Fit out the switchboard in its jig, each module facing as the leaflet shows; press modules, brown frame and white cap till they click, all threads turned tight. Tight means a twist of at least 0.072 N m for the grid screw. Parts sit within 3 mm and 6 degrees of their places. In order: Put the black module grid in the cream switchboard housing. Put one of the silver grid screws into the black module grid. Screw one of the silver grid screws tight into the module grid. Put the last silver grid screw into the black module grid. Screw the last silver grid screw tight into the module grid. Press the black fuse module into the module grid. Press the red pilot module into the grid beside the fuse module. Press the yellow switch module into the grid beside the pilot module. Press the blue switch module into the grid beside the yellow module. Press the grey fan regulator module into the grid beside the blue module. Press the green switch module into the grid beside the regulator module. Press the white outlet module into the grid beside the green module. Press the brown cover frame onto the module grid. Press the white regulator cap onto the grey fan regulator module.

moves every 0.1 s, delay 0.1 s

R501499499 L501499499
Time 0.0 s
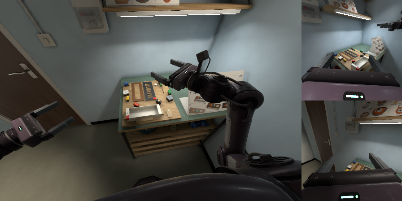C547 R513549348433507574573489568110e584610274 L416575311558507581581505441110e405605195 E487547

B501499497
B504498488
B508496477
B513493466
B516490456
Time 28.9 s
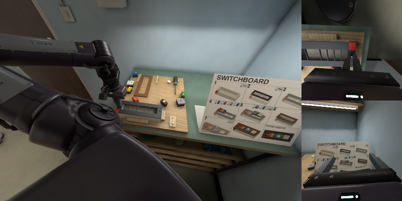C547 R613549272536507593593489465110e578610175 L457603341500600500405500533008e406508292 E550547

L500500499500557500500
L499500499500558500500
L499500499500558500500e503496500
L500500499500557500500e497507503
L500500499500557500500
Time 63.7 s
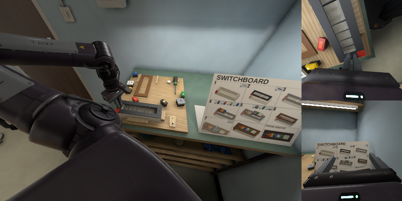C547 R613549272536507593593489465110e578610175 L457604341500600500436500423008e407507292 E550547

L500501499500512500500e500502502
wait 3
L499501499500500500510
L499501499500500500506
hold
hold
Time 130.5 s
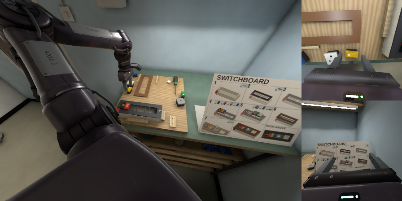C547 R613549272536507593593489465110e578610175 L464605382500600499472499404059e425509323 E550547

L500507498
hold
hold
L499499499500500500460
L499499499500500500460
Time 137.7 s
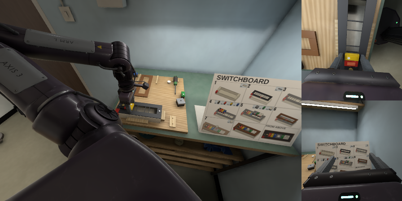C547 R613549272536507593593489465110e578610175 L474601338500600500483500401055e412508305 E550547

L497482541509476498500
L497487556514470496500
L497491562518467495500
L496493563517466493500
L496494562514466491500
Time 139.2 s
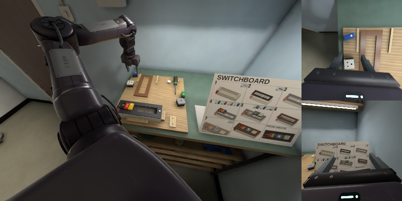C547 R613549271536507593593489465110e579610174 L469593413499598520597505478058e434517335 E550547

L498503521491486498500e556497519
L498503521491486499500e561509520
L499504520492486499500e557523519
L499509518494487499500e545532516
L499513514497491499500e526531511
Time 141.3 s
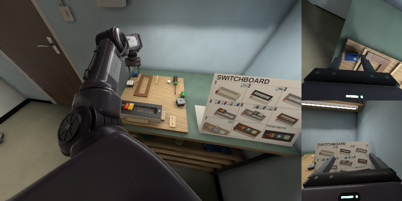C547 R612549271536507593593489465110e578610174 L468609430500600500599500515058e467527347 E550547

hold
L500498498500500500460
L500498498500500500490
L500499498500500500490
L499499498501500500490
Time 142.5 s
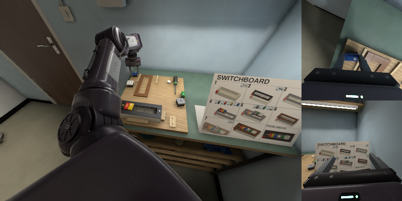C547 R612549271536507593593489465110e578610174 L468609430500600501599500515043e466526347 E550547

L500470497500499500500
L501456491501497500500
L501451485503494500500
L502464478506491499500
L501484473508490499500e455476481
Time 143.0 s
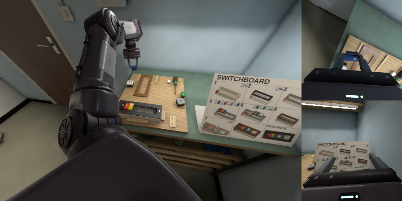C547 R612549271536507593593489465110e578610174 L469590426500600505598499521043e465515343 E550547

L502494472509490499500
L503494472510489499500
L505494470511488498500e453498477
L506494467511488497500e460496474
L506494466510488496500e470491472
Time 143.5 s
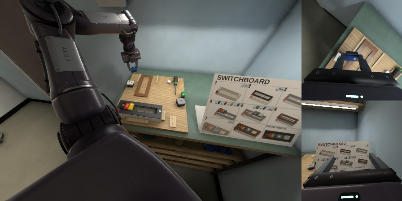C547 R613549272536507593593489465110e578610174 L471587411500597524591490540043e437508330 E550547

L505495463509486495500e476489471
L505497451505482493500e475494471
L506499440501479492500e475499472
L507500435497478491500
L508500434494477491500
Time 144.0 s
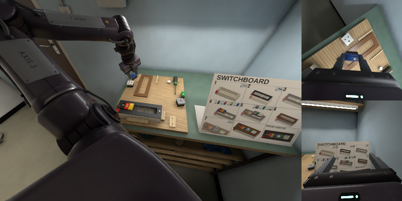C547 R613549272536507593593489465110e578610175 L474586385502594535571474566043e420504314 E550547

L508502433488476493500
L507504433483477495500e497498492
L507505434479477497500e504490493
L506505438479479499500e504493497
L505504451486483500500e499500500
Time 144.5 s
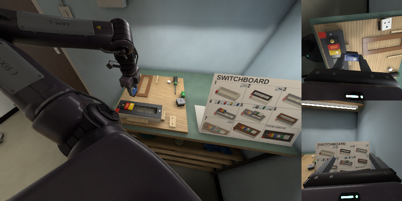C547 R613549272536507593593489465110e579610175 L478588349501600510532491594043e415504305 E550547

L503505466493488500500
L501509481496494500500
L501512492498498500500
L501508498
hold
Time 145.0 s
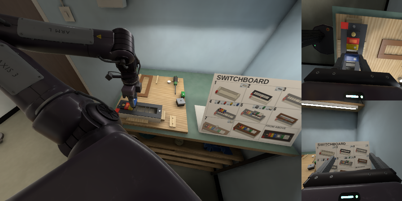C547 R613549272536507593593489465110e579610175 L479593337500600499517501599043e414506306 E550547

hold
hold
hold
hold
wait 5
L499505498
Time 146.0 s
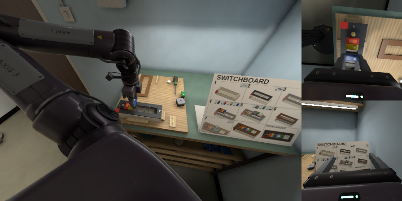C547 R613549272536507593593489465110e578610175 L479593337500600500517501599043e414506306 E550547

L499510498501500500500
L499511498
L499509499
L499509499
L500510499
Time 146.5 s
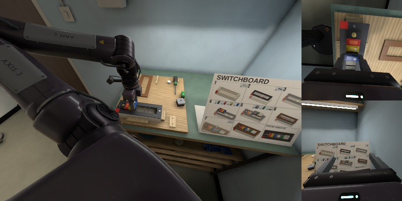C547 R613549272536507593593489465110e578610175 L479598337500600500517500599043e414507308 E550547

L500511499500500499500
L500512499
L500512499
L500513499
L500510499
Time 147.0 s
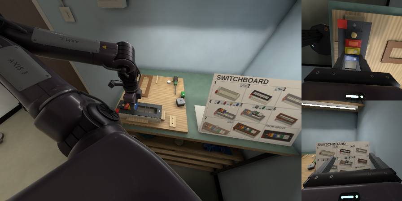C547 R613549272536507593593489465110e578610175 L479603337500600501517499599043e414508310 E550547

L500508499
L499504499
L499499499
L500496499
L500495499
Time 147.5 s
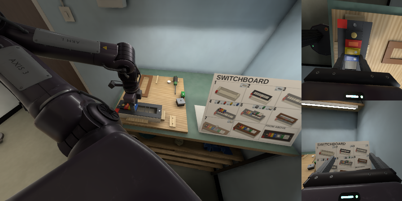C547 R613549272536507593593489465110e578610175 L479603337500600500517500599043e414508310 E550547

hold
hold
hold
hold
L500500499
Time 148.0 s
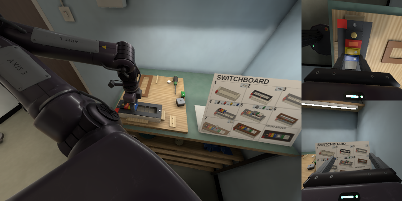C547 R613549272536507593593489465110e579610175 L479603337500600500517500599043e414508309 E550547

L499502499500500500512
hold
L500499499
hold
hold
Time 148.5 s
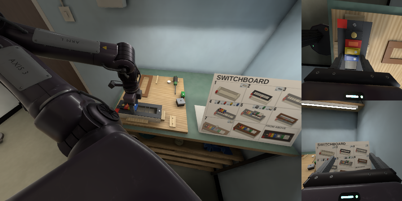C547 R613549272536507593593489465110e578610175 L479603337500600500517500599055e414508310 E550547

L499500499
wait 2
L501488499
L506476500501499500503
L524475506504497499500e512492510
L544480512508495496500e525487521
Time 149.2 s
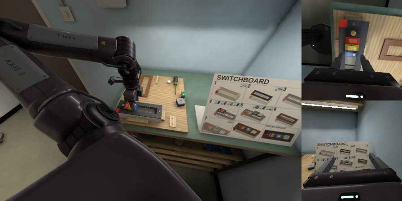C547 R613549272536507593593489465110e579610175 L482597338500600502516498599055e414508309 E550547

L556486516515493491500e525492523
L560490518520493487500e524496523
L558494516514494488500e532492524
L555497513504494491500e541491526
L553500513497494495500e549489524
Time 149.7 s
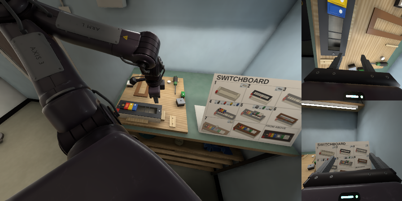C547 R613549272536507593593489465110e579610175 L512591347515595526501473596058e429502321 E550547

L552503512492494499500
L551506510488494504500
L549508508484494509500e577497515
L542510505485495510500e569512517
L531514504490497507500e550521516
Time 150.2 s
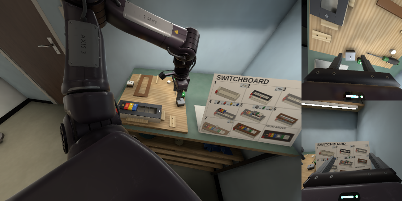C547 R612549272536507593593489465110e578610175 L540594353505600507491494599058e463497331 E550547

L516516503495498503500e529522514
L505516501e513520513
L500512500e505514509
Le503507504
L499500499500500500500
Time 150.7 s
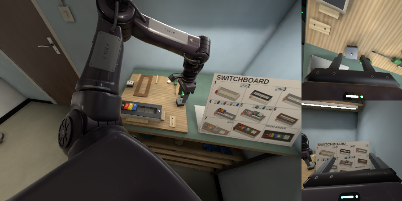C547 R612549271536507593593489465110e578610174 L547602353500600500488500599058e477506338 E550547

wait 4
L499500500
hold
hold
L499500499
L499507499
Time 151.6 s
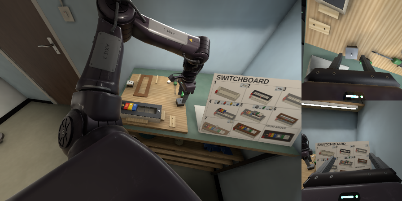C547 R612549272536507593593489465110e578610174 L547602354500600500488500599058e477507338 E550547

L499514500
L499516500
L500513500
L499508499
L499502499
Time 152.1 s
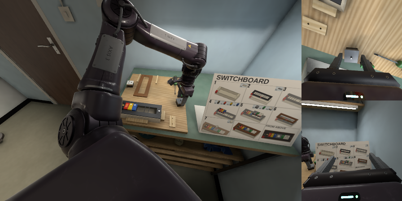C547 R612549272536507593593489465110e578610174 L547609354500600500488500599058e478509340 E550547

hold
L499499499501500500460
L499499499501500500460
L499499499500500500460
hold
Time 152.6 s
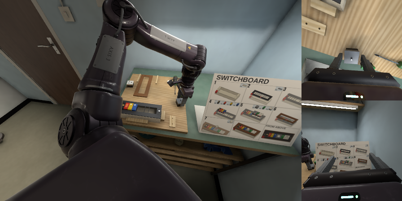C547 R612549271536507593593489465110e578610174 L547609354500600501488499599058e478510340 E550547

L499499500500500500460
L499499500500500500490
L500499499500500500490
L500499499500500500490
hold
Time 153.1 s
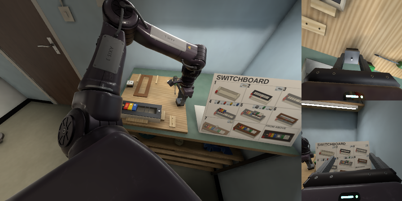C547 R612549271536507593593489465110e578610174 L547609354500600500488500599043e478510340 E550547

hold
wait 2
L499487499
L498473499
L494458497501501499500
L487451496503502497500
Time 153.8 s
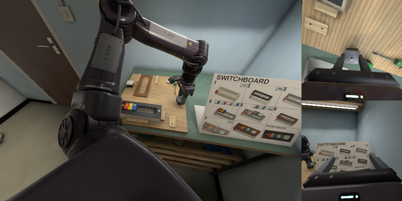C547 R612549271536507593593489465110e578610174 L547604354500600500488500599043e477507338 E550547

L472461493510504492500
L458477490517506488500
L448488487516507489500
L445494485512507495500
L452499485507506501500
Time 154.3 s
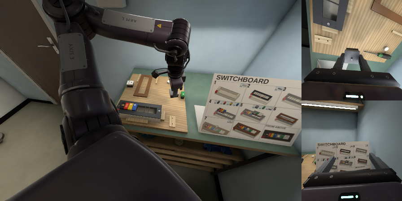C547 R612549271536507593593489465110e578610175 L529586350517597520495480598043e445507335 E550547

L460501487502505505500e470522494
L463501488499504507500e476511490
L458502485493505510500e476497482
L448505480483506514500e480483474
L449506480481506513500e483478471
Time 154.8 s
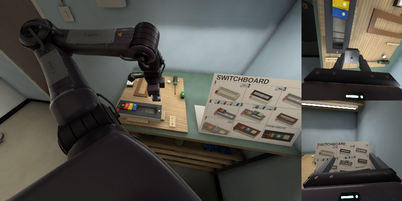C547 R613549272536507593593489465110e578610175 L506587342512597520508479597043e424519329 E550547

L459506485487504508500e485478470
L473507491494502503500e489481473
L486510495498501501500e497484482
L495510498e502489492
hold
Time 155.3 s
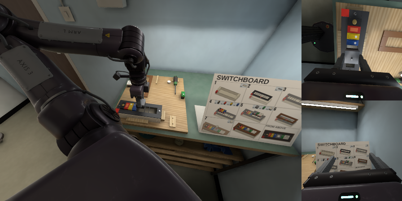C547 R613549272536507593593489465110e579610175 L488592335500600500517500599043e417509315 E550547

hold
L499499499
hold
hold
hold
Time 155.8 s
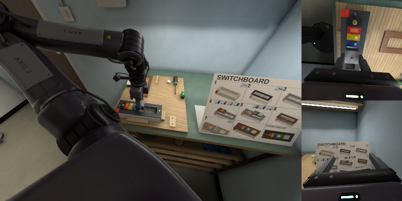C547 R613549272536507593593489465110e579610175 L488593335500600500517500599043e418508314 E550547

hold
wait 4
L499505499e502497501
L499510499e504495501
L499511499e504495500
L499509499e504495500
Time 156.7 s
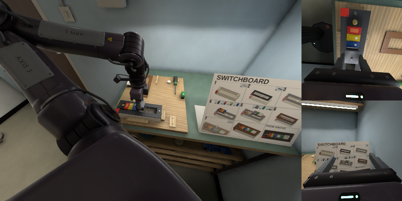C547 R613549272536507593593489465110e578610175 L488596335500600500517500599043e418507315 E550547

L499508499e503498503
L500510499e503502506
L499511499
L499511499
L499510499
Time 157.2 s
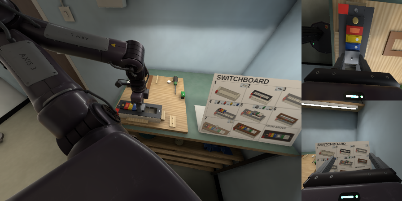C547 R613549272536507593593489465110e578610175 L487601335500600500517500599043e420507316 E550547

L499509499
L499509499
hold
L499504499
L499500499
